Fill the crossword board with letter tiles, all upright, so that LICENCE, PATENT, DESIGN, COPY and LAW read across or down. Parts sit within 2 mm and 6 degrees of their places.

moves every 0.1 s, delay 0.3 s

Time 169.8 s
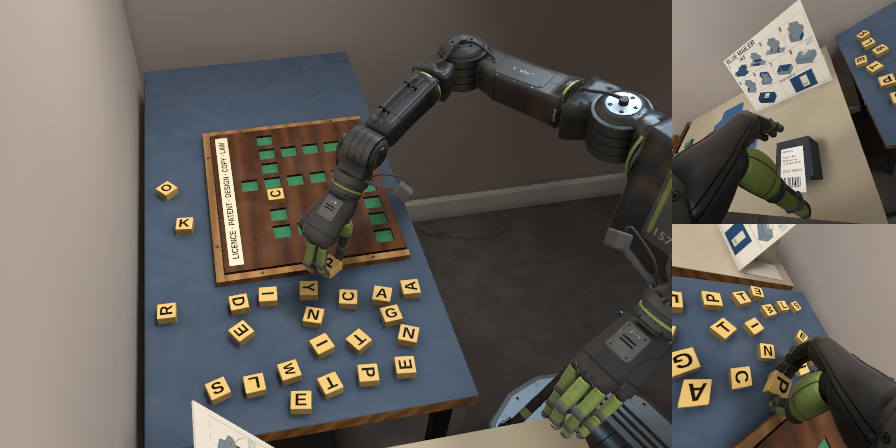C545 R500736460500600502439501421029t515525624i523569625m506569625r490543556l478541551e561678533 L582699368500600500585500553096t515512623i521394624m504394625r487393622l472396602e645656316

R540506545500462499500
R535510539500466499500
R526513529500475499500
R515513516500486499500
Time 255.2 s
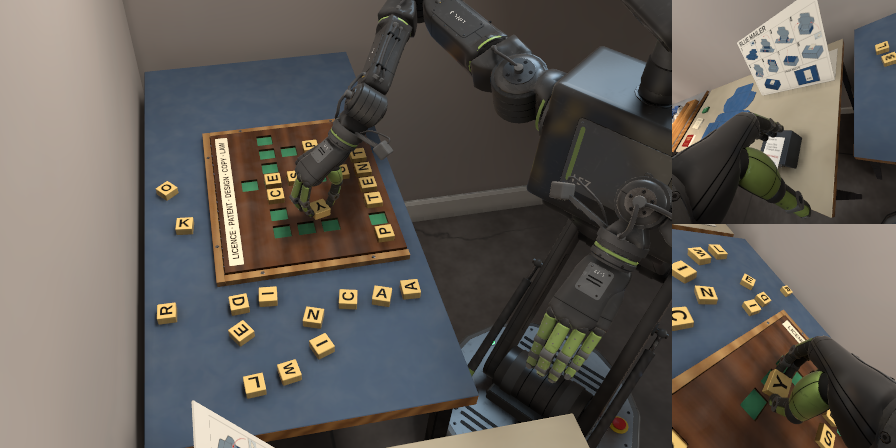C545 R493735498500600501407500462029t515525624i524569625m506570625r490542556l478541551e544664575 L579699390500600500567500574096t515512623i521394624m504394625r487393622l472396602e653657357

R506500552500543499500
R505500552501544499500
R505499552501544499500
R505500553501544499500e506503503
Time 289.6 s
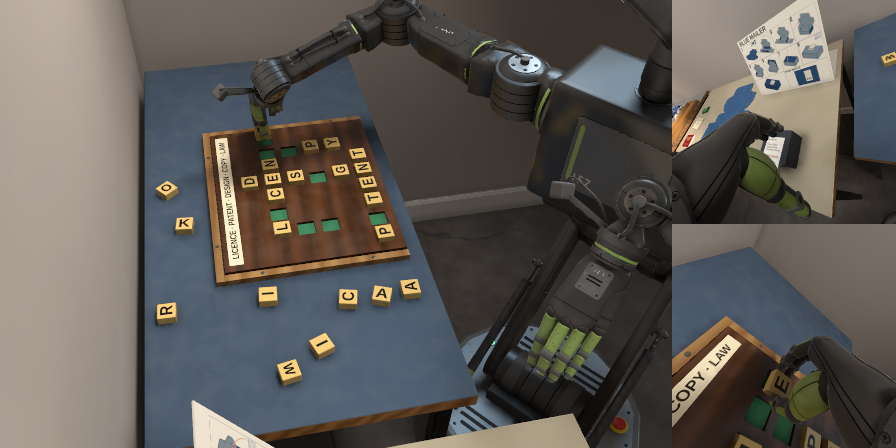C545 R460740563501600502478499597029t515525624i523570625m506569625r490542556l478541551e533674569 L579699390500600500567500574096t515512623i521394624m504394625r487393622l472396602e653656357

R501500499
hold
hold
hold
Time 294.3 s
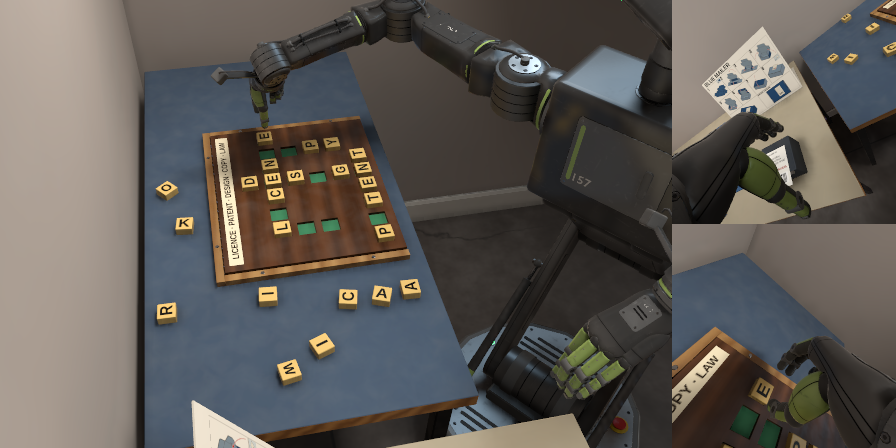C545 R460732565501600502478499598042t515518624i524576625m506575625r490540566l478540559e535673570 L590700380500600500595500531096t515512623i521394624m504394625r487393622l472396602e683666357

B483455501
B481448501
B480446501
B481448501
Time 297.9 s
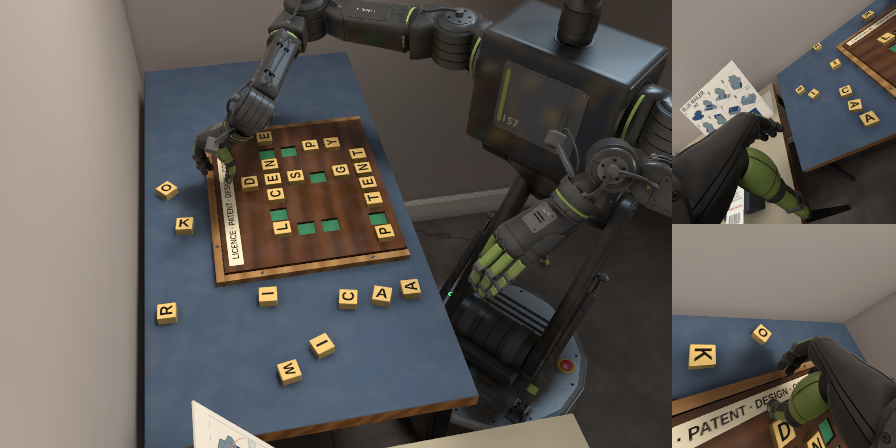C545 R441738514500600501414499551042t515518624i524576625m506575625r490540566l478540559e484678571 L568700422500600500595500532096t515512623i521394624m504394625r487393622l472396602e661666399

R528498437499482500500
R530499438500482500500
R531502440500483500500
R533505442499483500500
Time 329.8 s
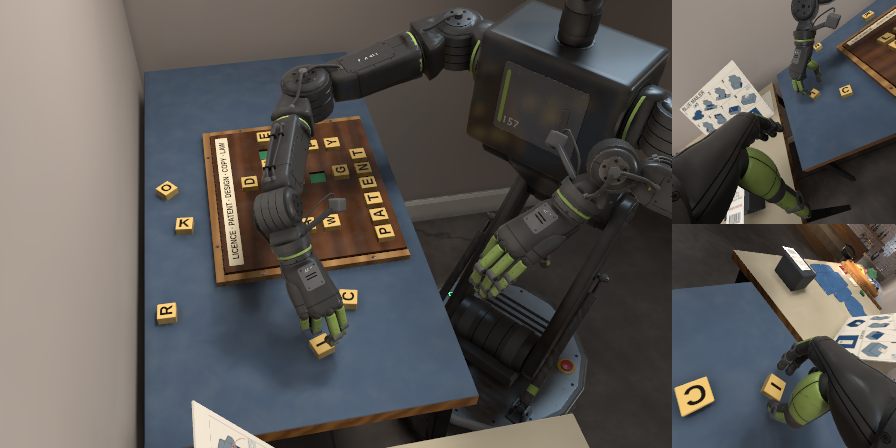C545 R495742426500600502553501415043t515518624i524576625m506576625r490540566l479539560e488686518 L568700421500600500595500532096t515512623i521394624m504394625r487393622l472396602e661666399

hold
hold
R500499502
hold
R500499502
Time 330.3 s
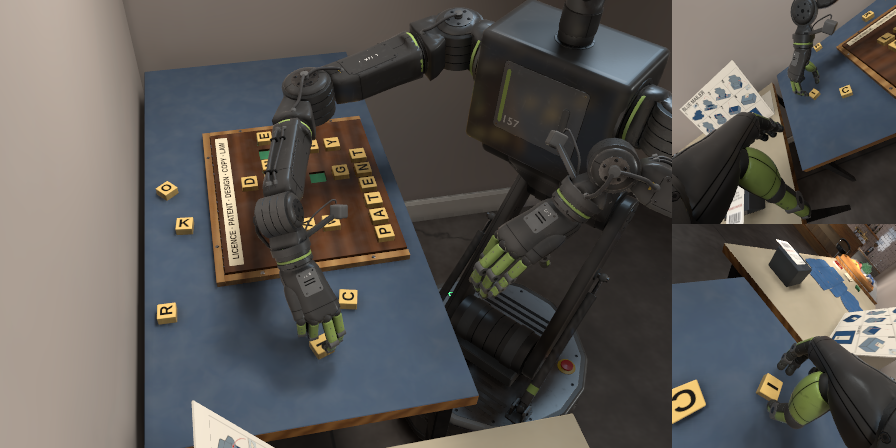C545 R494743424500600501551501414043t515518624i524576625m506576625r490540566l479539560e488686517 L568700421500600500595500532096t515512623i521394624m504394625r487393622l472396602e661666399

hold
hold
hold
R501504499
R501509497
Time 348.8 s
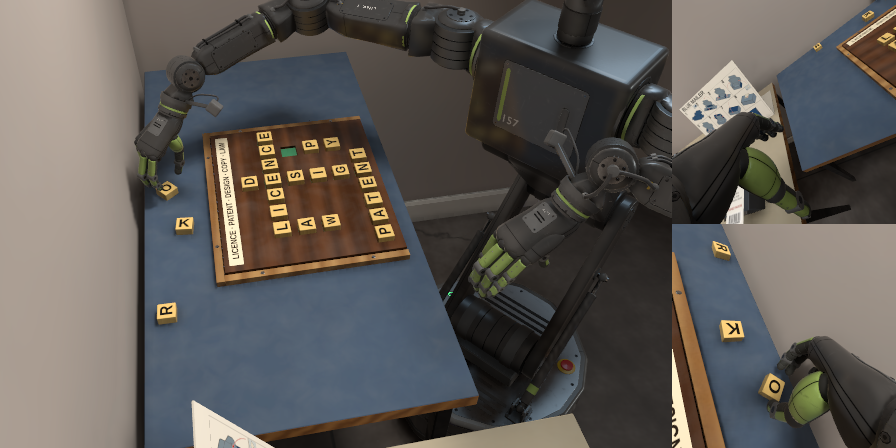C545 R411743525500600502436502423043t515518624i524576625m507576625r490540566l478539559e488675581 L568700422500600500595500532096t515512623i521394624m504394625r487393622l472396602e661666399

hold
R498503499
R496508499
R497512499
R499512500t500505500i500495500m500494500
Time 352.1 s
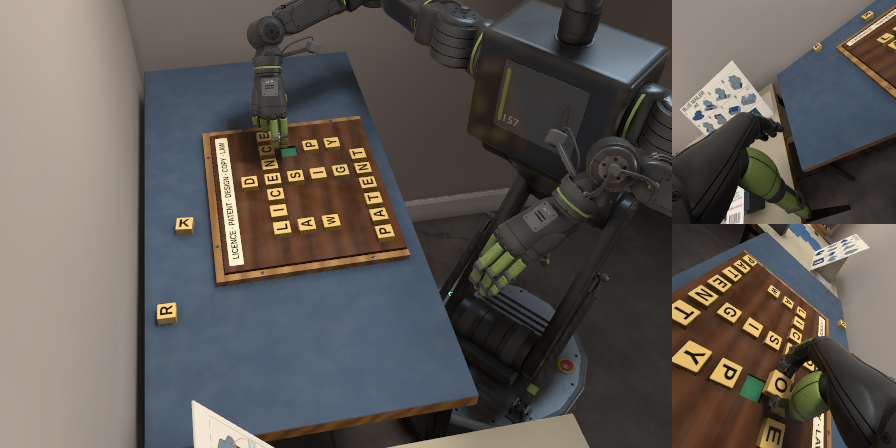C545 R470739554499600501512501401029t515524624i524568625m506568625r490542556l478542551e525680620 L568699422500600499595501532096t515512623i521394624m504394625r487393622l472396602e661666399

R500501499
hold
hold
hold
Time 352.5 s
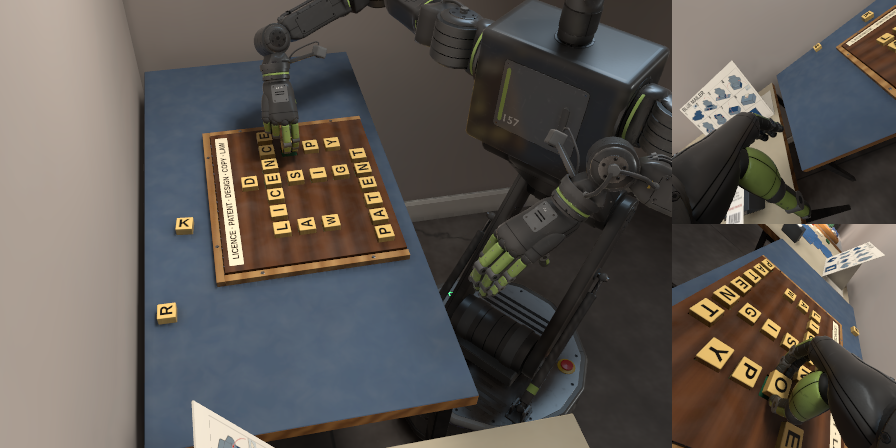C545 R474743555500600502517502401029t515524624i524568625m506568625r490542556l478542551e526681620 L568700422500600499595500532096t515512623i521394624m504394625r487393622l472396602e661666399

hold
hold
R500499498
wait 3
R501499501
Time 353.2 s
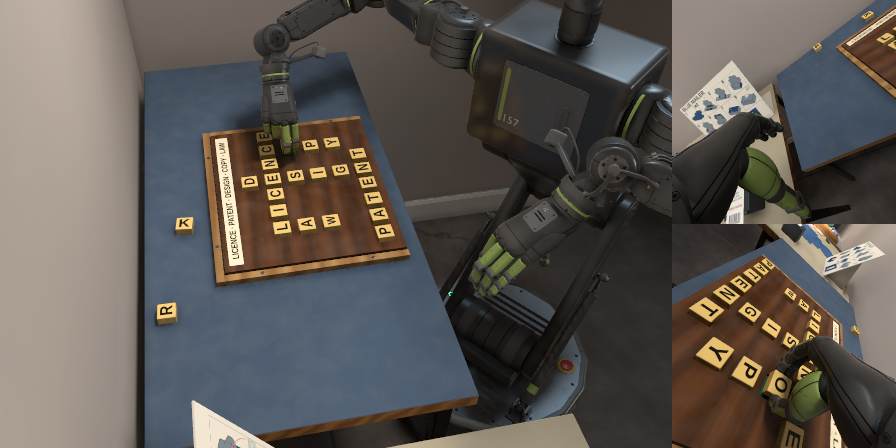C545 R474744555501600502517502401029t515524624i524568625m506568625r490542556l478542551e525680620 L568700422500600499595500532096t515512623i521394624m504394625r487393622l472396602e661666399

R501500502500499500500
R501501502
R501502500
R501504499
R501505499
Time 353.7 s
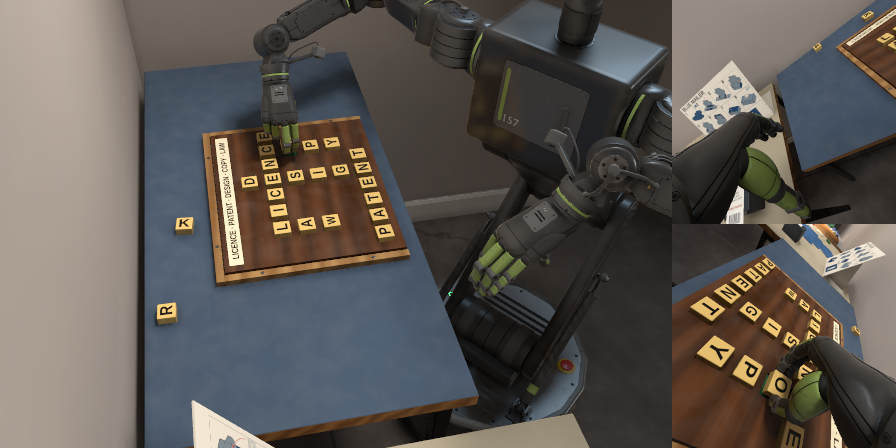C545 R474744556501600502518502402029t515524624i524568625m506568625r490542556l478542551e526681620 L568700422500600499595500532096t515512623i521394624m504394625r487393622l472396602e661666399

R501505499
R501504499
hold
hold
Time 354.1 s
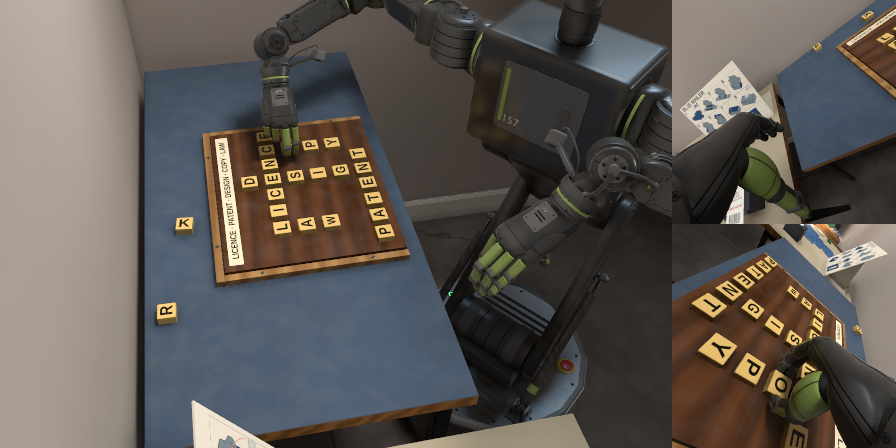C545 R474747556501600502518502402029t515524624i524568625m506569625r490542556l478542551e525681620 L568700422500600499595500532096t515512623i521394624m504394625r487393622l472396602e661666399

hold
Rt500508498i499496499m500495498
R500498500t501500500i500499500m500499500
R500497500t500498500i500502500m500502500
R501495500t500496500i500504500m500504500
R501487500t500495500i500506500m500507500r500499502l500499501
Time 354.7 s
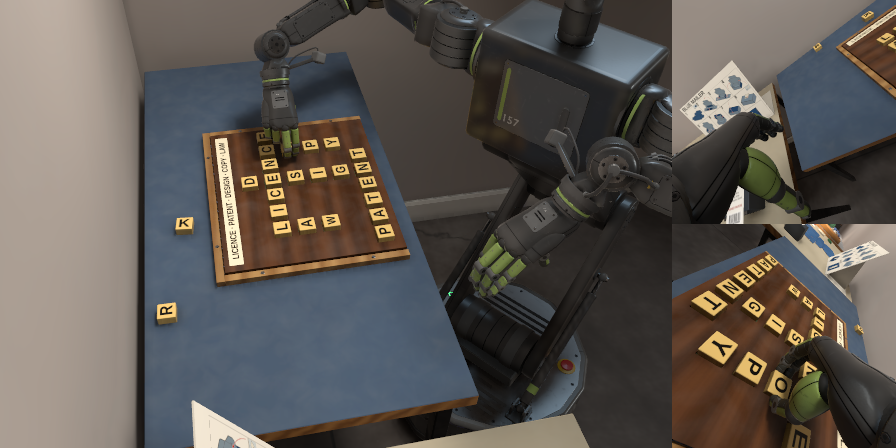C545 R474747556501600502518502402030t515524624i523569625m506569625r490542556l478542551e525681620 L568700422500600499595500532096t515512623i521394624m504394625r487393622l472396602e661666399

R501478501r501497503l501498505
R500474508500503500500t500498500m500503500r500499506l500499503
R499474517500506500500t500495500i500505500m500505500r500500504l501498503
R498475528500509500500t500485500i500515500m500515500r500500503l501498503
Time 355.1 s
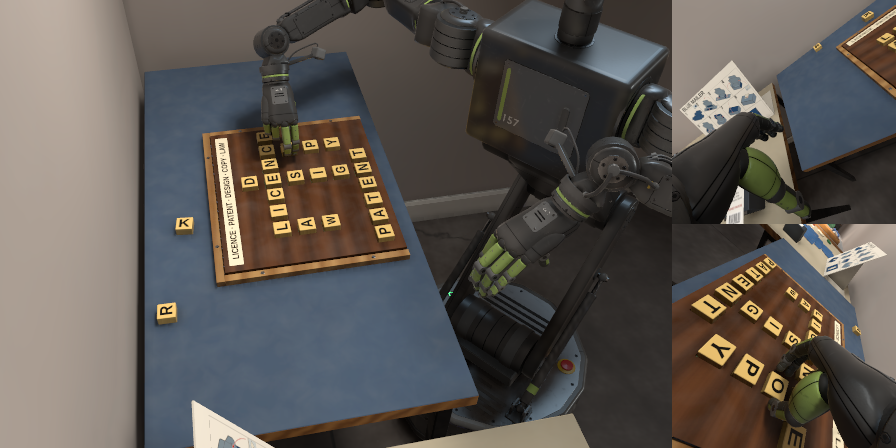C545 R474743556501600502518502402041t515519624i524574625m506575626r490541557l478541552e526680620 L568700422500600499595500532096t515512623i521394624m504394625r487393622l472396602e661666399

R497476537500512500500r500500502e525504509
R497473542500514500500i500509500r500500502l500500502
R496468542500515500500r500500502
R496467540501514500500r500500502l500500501
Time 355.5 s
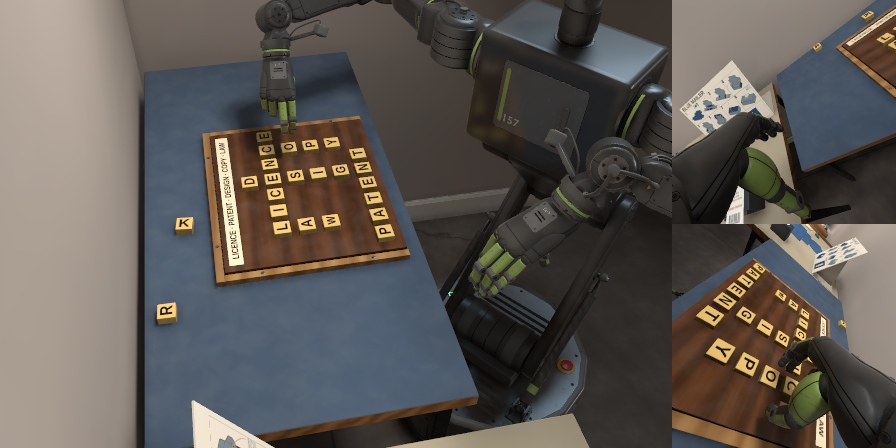C545 R473733565501600501507501400062t515509624i524585626m507586626r490540563l479539557e532680623 L568700422500600500595500532096t515512623i521394624m504394625r487393622l472396602e661666399

R497469536501512500500r500500502l500500502
R498478525500509500500
R499487514500505500500
R499494505
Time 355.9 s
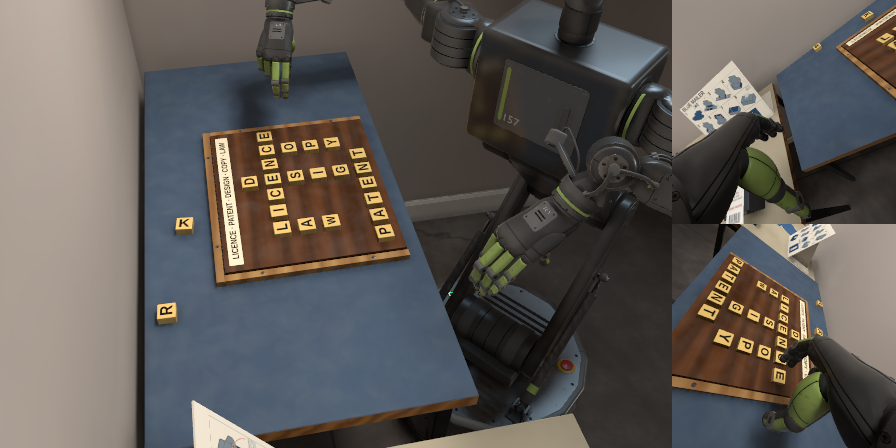C545 R471720583500600501486501401073t515503624i524590625m507591626r490540565l479539559e542680626 L568700422500600499595500532096t515512623i521394624m504394625r487393622l472396602e661666399

R500497501
hold
hold
hold
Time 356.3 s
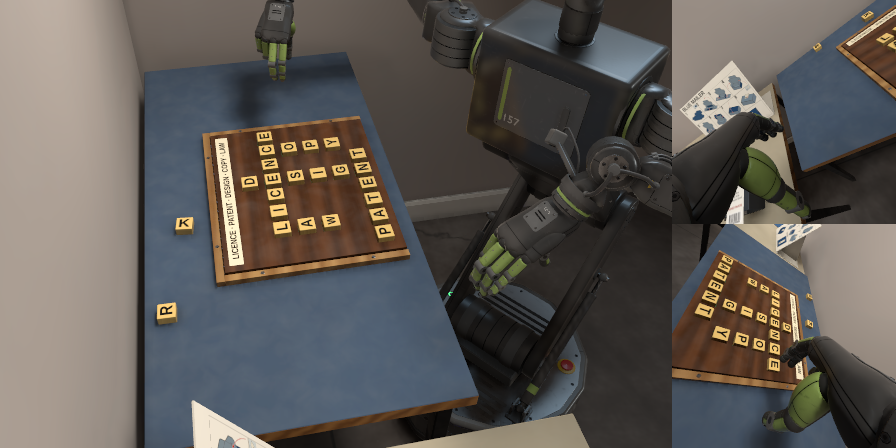C545 R471715589501600501479501402073t515503624i524590625m507591626r490540566l478539560e544678627 L568700422500600499595500532096t515512623i521394624m504394625r487393622l472396602e661666399

hold
hold
hold
hold
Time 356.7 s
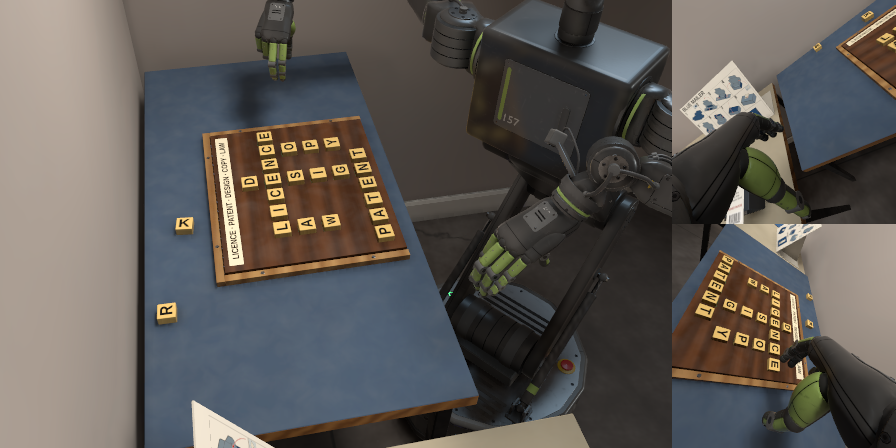C545 R471715589501600501480501402073t515503624i524590626m507591626r490540566l478539560e544678627 L568700422500600499595501532096t515512623i521394624m504394625r487393622l472396602e661666399

hold
hold
hold
hold
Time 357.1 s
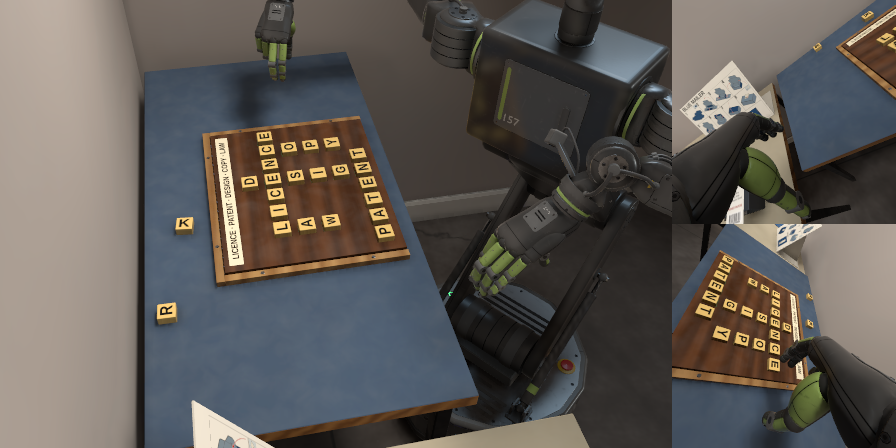C545 R471715589501600501480501402073t515503624i524590626m507591626r490540566l478539560e544678627 L568700422500600499595501532096t515512623i521394624m504394625r487393622l472396602e661666399

done
